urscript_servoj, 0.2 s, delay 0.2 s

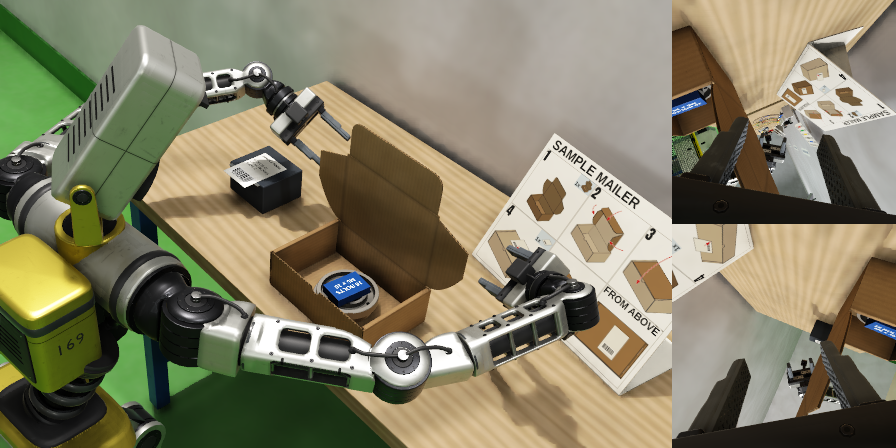R joints 82 60 -62 39 -44 92 -119, 550 -434 192, 40 81 -42, -81 10 -58, 64. L joints 87 26 -78 62 -46 55 -99, 604 6 191, 16 -89 -42, 80 -13 58, 63. Torso joints 347. Base. Camera -473 -878 1125, 61 48 -63, 67 -74 8
servoj([1.4307, 1.0513, -1.0850, 0.6864, -0.7656, 1.5987, -2.0839]) # right
rq_move(107) # right
servoj([1.5242, 0.4616, -1.3658, 1.0813, -0.7977, 0.9599, -1.7255]) # left
rq_move(109) # left
set_torso([0.347])
set_base([0.000, 0.000, 0.0000])

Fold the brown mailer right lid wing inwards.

servoj([1.4168, 1.0635, -1.0815, 0.7300, -0.7590, 1.5734, -2.0679]) # right
servoj([1.5309, 0.4147, -1.3831, 1.1080, -0.8263, 0.8992, -1.6720]) # left
set_base([0.000, 0.000, -0.0001])
